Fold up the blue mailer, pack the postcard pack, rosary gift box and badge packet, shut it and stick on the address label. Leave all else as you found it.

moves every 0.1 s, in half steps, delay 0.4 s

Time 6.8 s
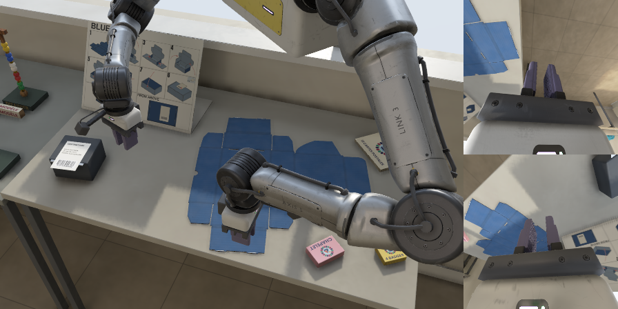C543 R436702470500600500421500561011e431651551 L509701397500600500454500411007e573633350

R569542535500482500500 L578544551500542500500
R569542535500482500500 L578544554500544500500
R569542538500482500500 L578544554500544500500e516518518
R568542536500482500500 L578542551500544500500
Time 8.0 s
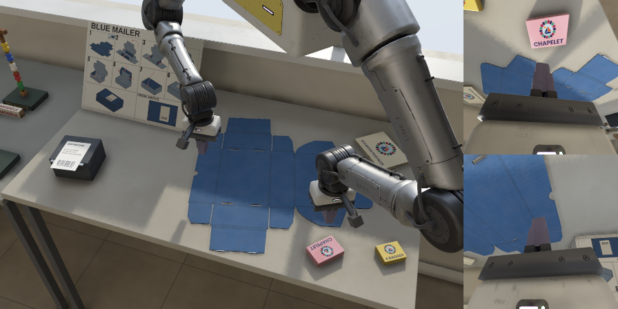C543 R482730493500600500403500524000e451660565 L561730432500600500400500492000e587645365

R540522519500490500500 L543524530500526500500e496520524
L513506510
R494500497 L496500496
hold
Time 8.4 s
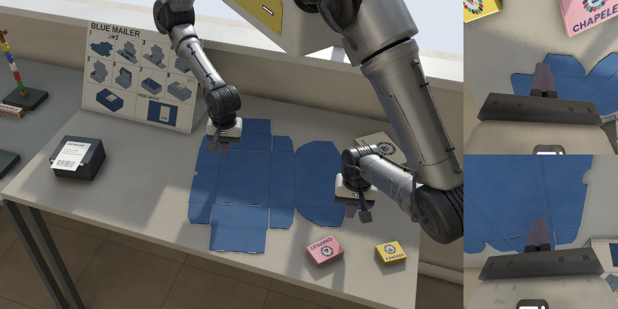C543 R497740501500600500401500511000e459663567 L578740443500600500403500525000e590651374

hold
R500500500
hold
hold
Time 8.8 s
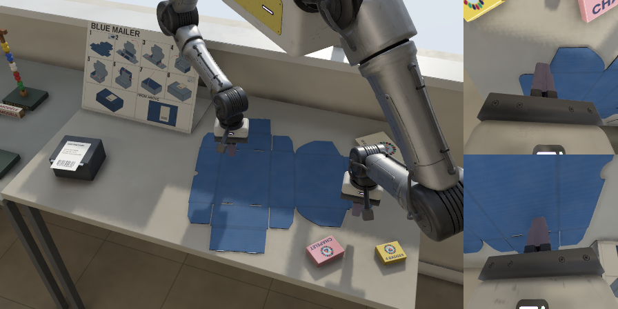C543 R498740502500600500400500509000e460663567 L579740445500600500404500529000e589652375

R501534499e501508484 L497536500
R501564496 L493566502500498500500
R498554496 L493550502
R500528500
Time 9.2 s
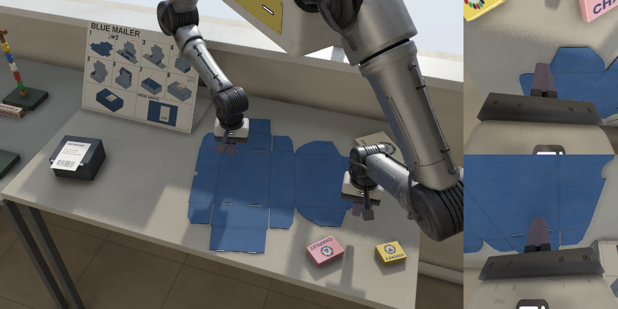C543 R498740502500600500400500509000e460663567 L579740445500600500404500528000e589652375

R503518500
R501514499
R500512500
hold
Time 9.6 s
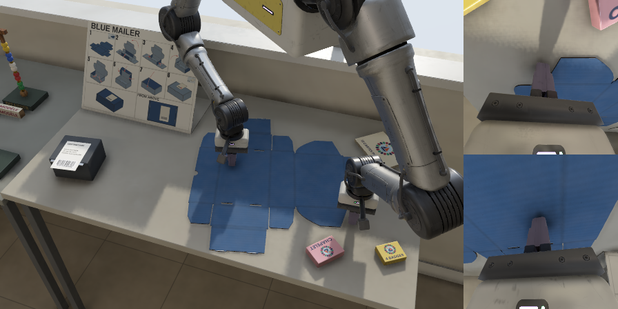C543 R498751502500600500400500509000e462666563 L578750445500600500404500528000e587656379

hold
hold
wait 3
L503498497
hold
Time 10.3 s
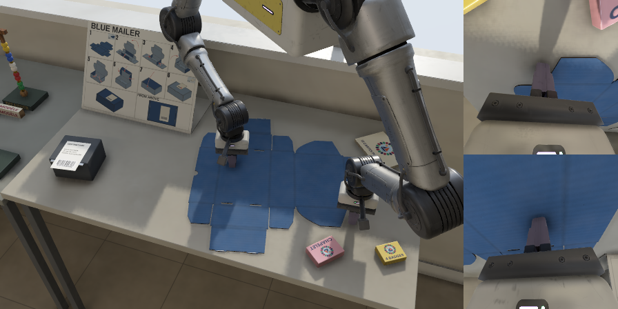C543 R499751502500600500400500509000e462666563 L578750445500600500404500528000e587656379

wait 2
R500514500 L496510502
L492518506
R500516500 L490514505
L492504503
L490500502
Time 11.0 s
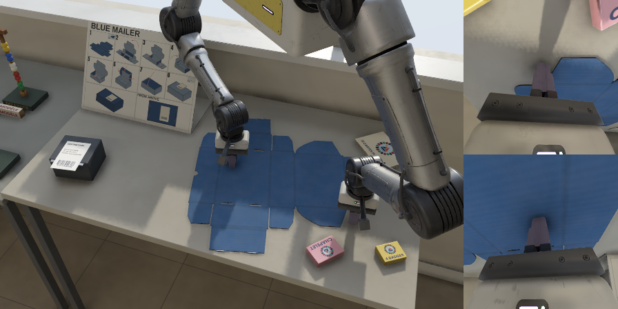C543 R499751502500600500400500509000e462666563 L579750445500600500404500528000e587656379

L487500505
L493494502
L494488500
L494488500
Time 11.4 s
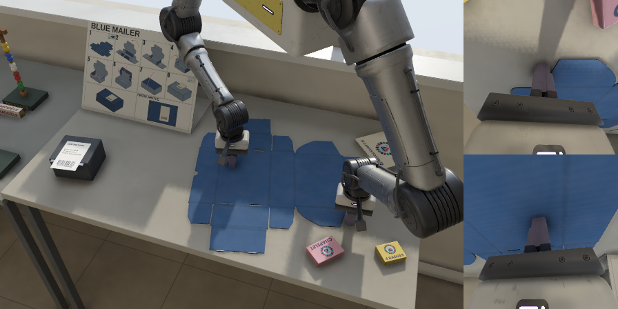C543 R499751502500600500400500509000e462666563 L577752446500600500404500528000e585658380

hold
hold
hold
L493496502509500505500
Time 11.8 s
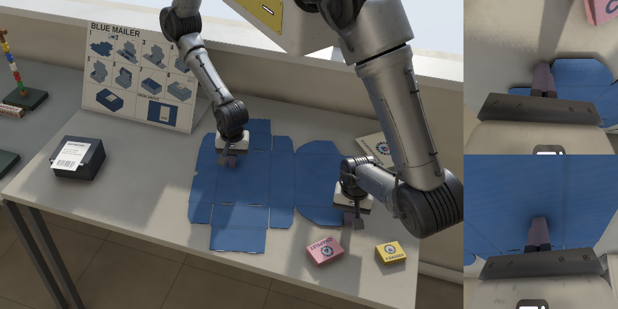C543 R499751502500600500400500509000e462666563 L576751446501600500404501528000e585658380

L493494502516500509500
L493492502517498511500
L493492502519498512500
L492490503525500515500
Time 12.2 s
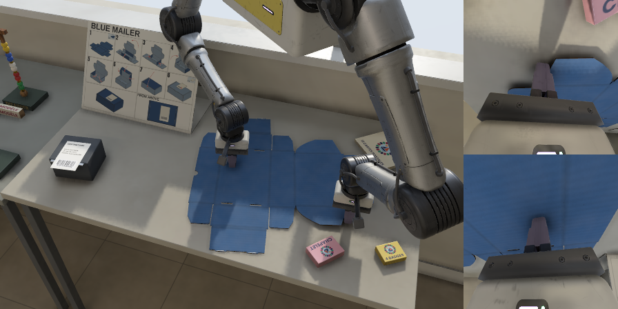C543 R499751502500600500400500509000e462666563 L576750446500600502404499528000e586657379

L490486502529500519500
L489484503530504520500
L489484503532506519500
L487482505532508519500
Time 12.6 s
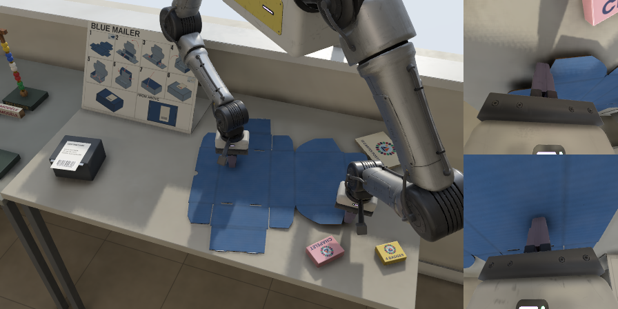C543 R499751502500600500400500509000e462666563 L576749447491598517405487527000e588653375

L487478505530512520500
L486474503529514519500
L485466505529514516500
L479448502522508512500
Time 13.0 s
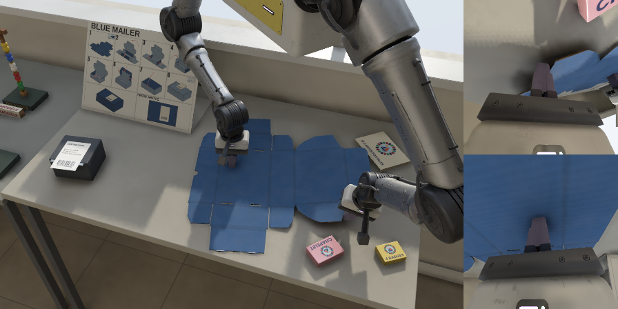C543 R499751502500600500400500509000e462666563 L575745447480590539409468526000e591647370

L470430502513502507500
L455420504508494500500
R500516500501500496500 L442416506505488494500
R499514501499500483500 L429424508501486484500
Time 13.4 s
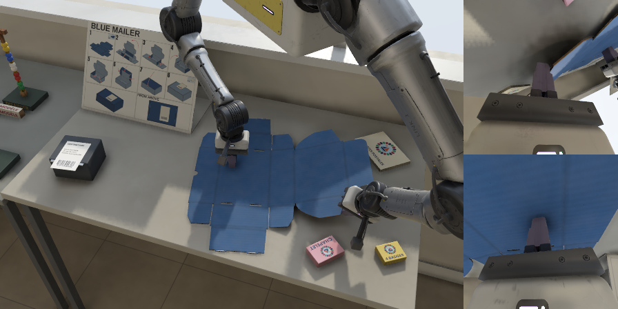C543 R499751502500600500400500509000e462666563 L572737447475577558416453527000e595641367

R499514501498500470500 L420434510499486477500e410504459
R499514501498500465500 L411448510498488473500
R499512501498500465500 L411456510496488472500
R497512503498500465500 L410466508496490469500
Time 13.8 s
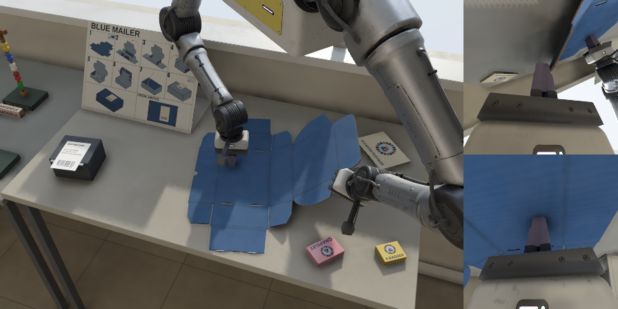C543 R499751502505600500401505509000e460665563 L561720449475577559412457519000e585636357

R497512503498500465500 L408474510499492466500
R497510503498500468500 L406486510498492468500
R496510504498500468500 L407498508498490470500
R496510504499500466500 L410502511498496479500
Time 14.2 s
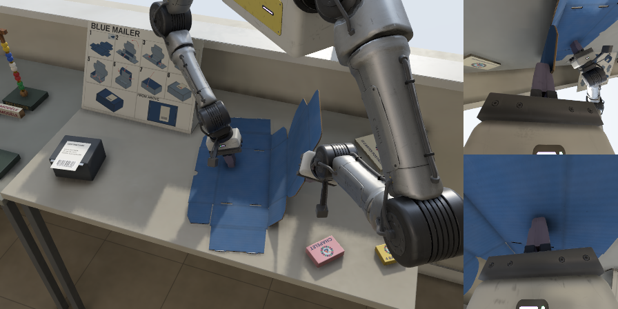C543 R498751501532595497406533509000e453662563 L542710451487582556404477512000e563639352

R494512503499500466500 L417504510498502487500
R494512503498500468500e491502478 L420516510
R494512503498500470500e497506480 L421530508
R494512503498500482500 L425542507500500500500
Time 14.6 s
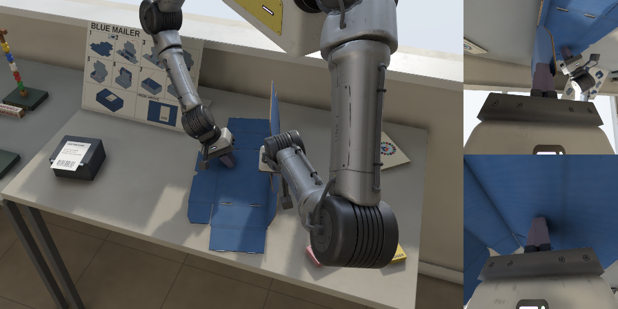C543 R498751501557582495418557508000e447660561 L522707453502584555400497507000e538640353

L431550506
L439554506
L455548504e456504530
L501504496e494496500
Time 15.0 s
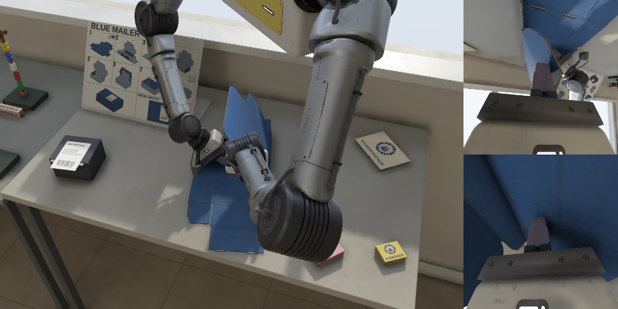C543 R498750501574567493434574506000e446660558 L505713455505584554400500508000e521640358

R497514503502500507500 L546458489e537488469
R497514503502500521500 L573444481497500500500e564488458
R497516503504498534500 L580448479
R499516504504498539500 L587458472496500499500
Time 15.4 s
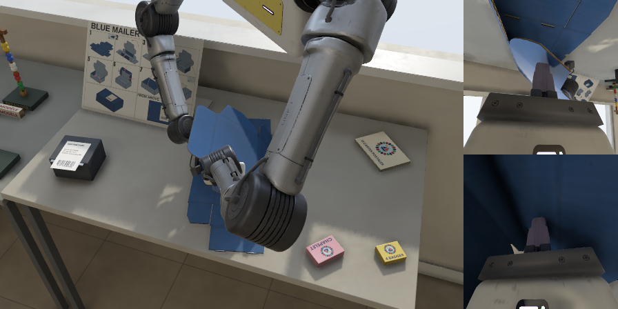C543 R498750501574566493434575506000e446660558 L496721456505584555400500509000e513641362

R499516504504500539500 L589470463494500500500
R500516503504500539500 L588484456493500502500
R502516504503498538500 L576498448490500502500
R503516503504498537500 L538512439482500502500
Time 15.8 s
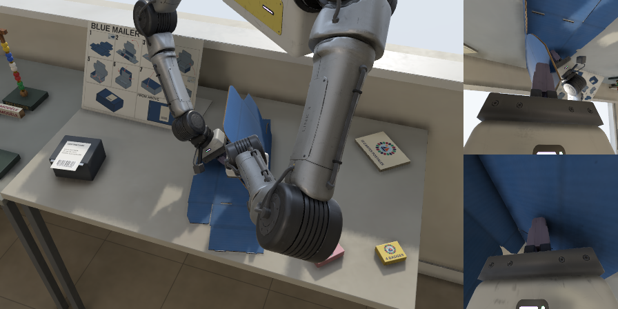C543 R498751501560580495421560507000e444659559 L514710451505585553400500508000e528638353

R503516503504500537500 L492524438473500502500
R504516504504500537500 L445532465472500501500
R506512503504500534540 L415534494475500501500
R514496500502500524540 L400534516479500502500
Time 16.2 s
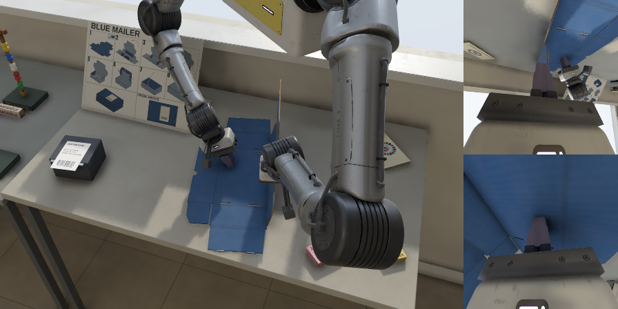C543 R498751501535594497407535508000e449661561 L529709439503589545400500508000e545633347

R524480495502500513540 L403534527479500502500e398534553
R535478489500500508540 L414534542482500502500
R539488485500500508540e525518482 L421534558487500502500
R549494483500500508540 L428536567489500500500
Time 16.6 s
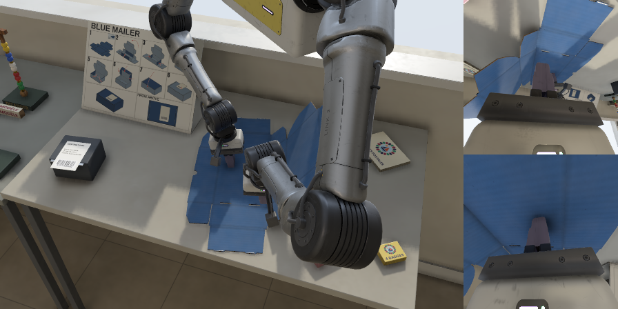C543 R499751501511599499401511509000e456664562 L512716436502596527400500508000e531637352

R546498483500500508540 L430536571489500500500
R538508486502500507534 L431534573490500502500
R531516488502500504500 L434534573490500502500
R518518492500500503500 L436534571490500502500
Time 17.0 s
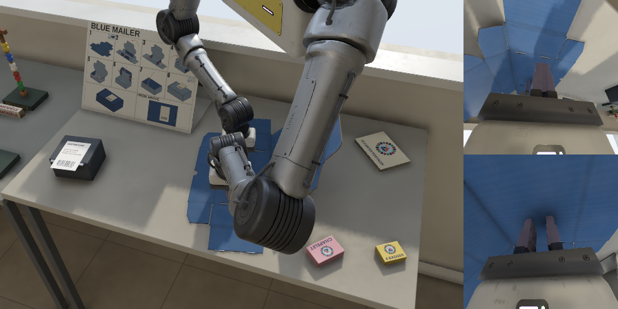C543 R508748498504600499401505509030e462668559 L494724448502599516400500508000e512646368

R507518498 L431534573490500502500e451516599
R500518500 L430536574490500502500e454512605
R499516501 L436542568490500502500
R499516501 L453560552493500502500
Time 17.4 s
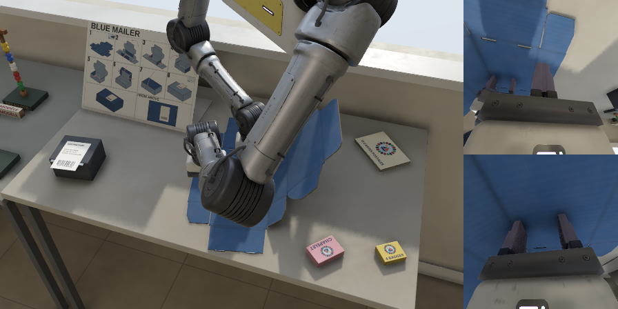C543 R514750496501600500400501509064e468671555 L479732464501600508400501508000e499653388

L473572535496500502500
L489548514
L499516501
hold
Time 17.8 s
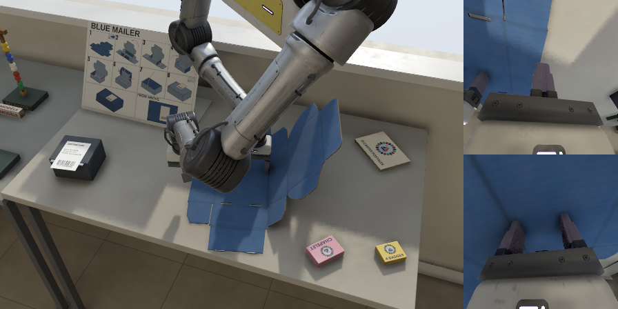C543 R515751496500600500400500509064e469671555 L466742479501600501400501508000e492656411

hold
hold
hold
hold
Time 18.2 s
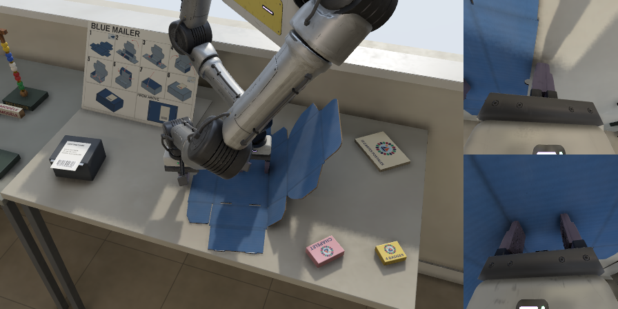C543 R515751496500600500400500509064e469671555 L464748481500600500400500508000e493658418

L504514501500502500500
L509528503500504500500
L509522503
L506508500
L507502498
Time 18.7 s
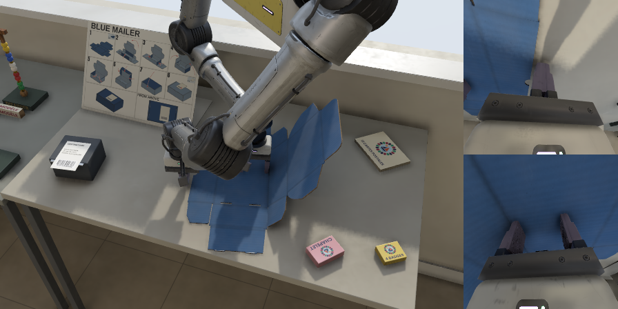C543 R515751496500600500400500509064e469671555 L464749481500600500400500509000e494659418

L510502498
L513502498
L516500498
L517496497
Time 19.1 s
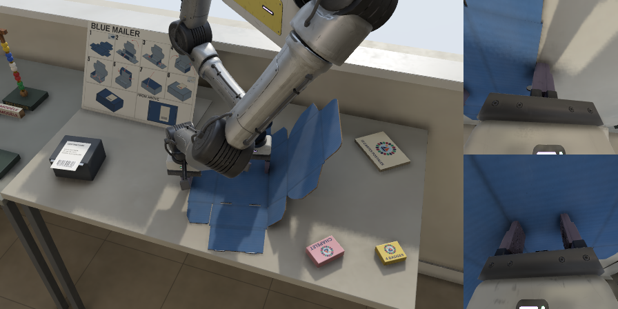C543 R515751496500600500400500509064e469672555 L466752481500600500401500510000e495660420

L518492498
L517486499
L516480501
L518474501
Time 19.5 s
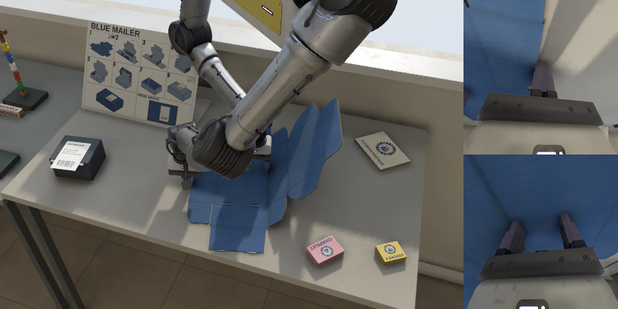C543 R515751496500600500400500509063e469672555 L466752481499600500401499510000e496660419

L524468501
L531464499e492490473
L540464499
L551466498
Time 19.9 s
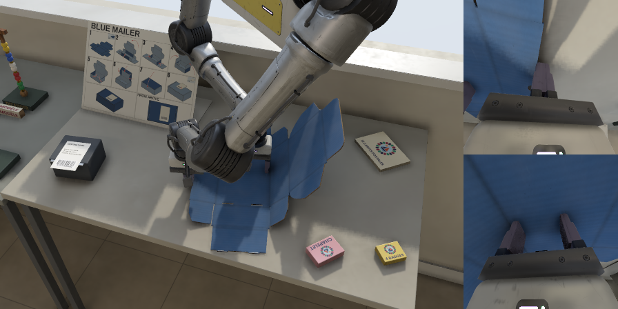C543 R515751496500600500400500509063e469672555 L468747480499600500400499510000e495659415

L558470497
L566482497
L569494496501502493500
L568508495507500481500
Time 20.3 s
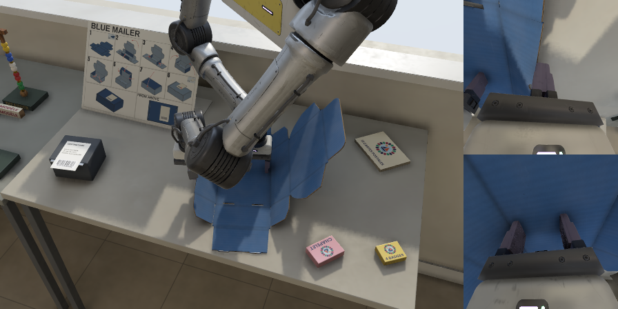C543 R515751496500600500400500509062e470672555 L473739480498600500400498510000e494657409

L565518495513500471500
L552522494520500475500
L541520495524498484500
L535522495522498491500
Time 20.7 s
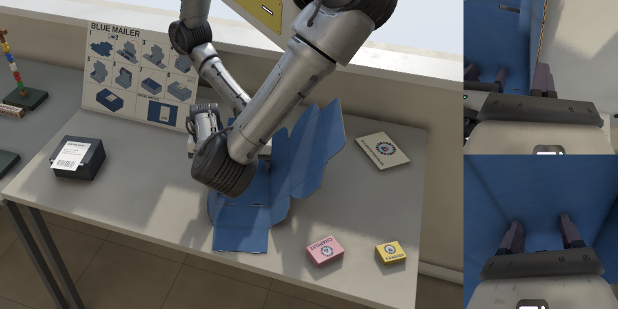C543 R515751496500600500400500509062e469672555 L485735479504600502400503509000e498658404

L525520494518498498500
L500502497501500501500
L473482499486502503500
L452476504479502511500
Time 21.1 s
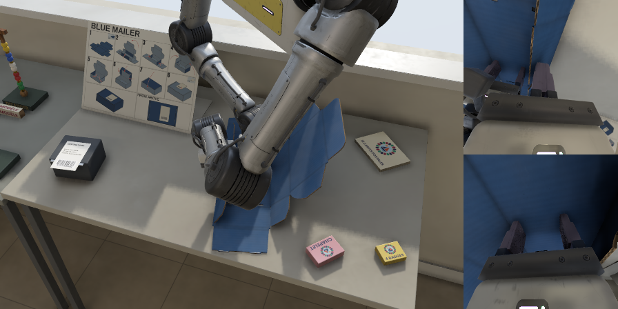C543 R515751496500600500400500509062e469672555 L494739478516597517402515510000e504660398

L441478505479502516500
L424476502485502516500e454476528
R494508500 L412470500489500512500e450470521
R494476500 L432444499490500510500e455468507
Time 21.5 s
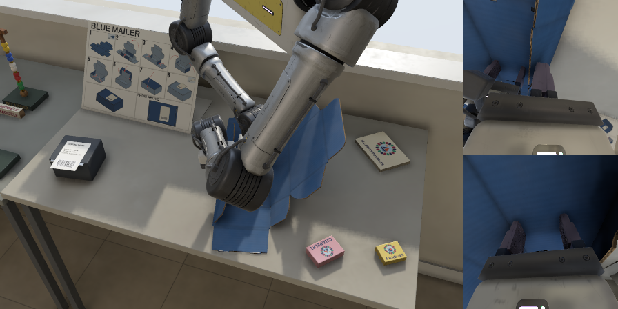C543 R515751496500600500400500509062e469672555 L489737479513599512401511510000e501659400

R494438500 L459424503493500510500e464466494
R500414500500502500500 L482448502
R501410499e483488515 L496484502499500501500
R503412500e483492512 L501500501
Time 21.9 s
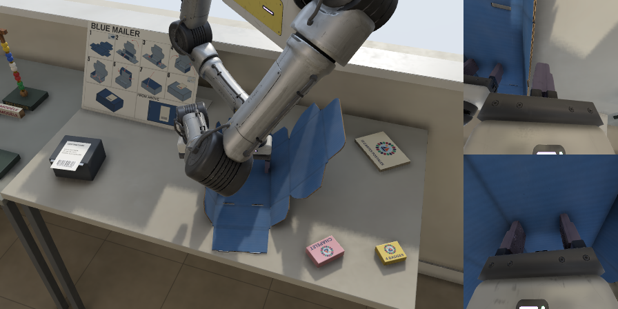C543 R514749496500600500400500509064e468671556 L473729479503600502401503510000e491654404

R500416500e489492509
R499448501
R500484500500502500500
R500500500
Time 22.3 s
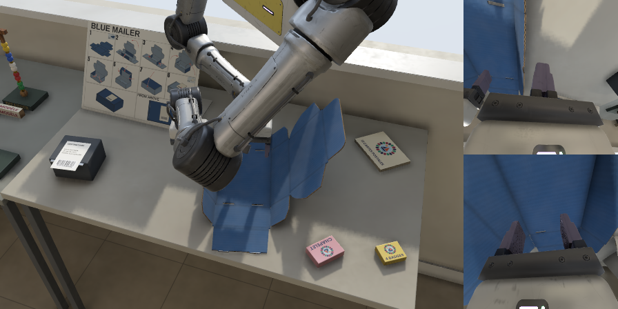C543 R514730496500600500400500510064e465669559 L471722479500600500400500510000e488651403

hold
hold
hold
hold
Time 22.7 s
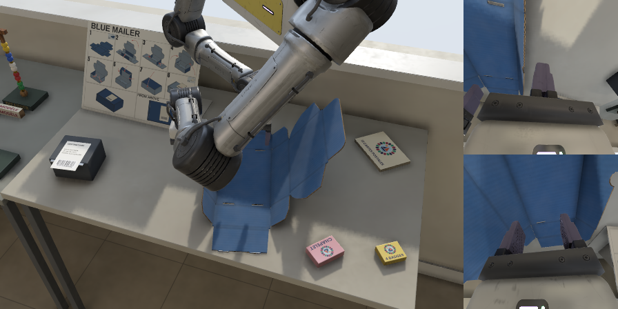C543 R514723496500600500401500511064e464668560 L471722479500600500400500510000e488650403

hold
L499502501
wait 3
B500500502
B500500507
B501500514
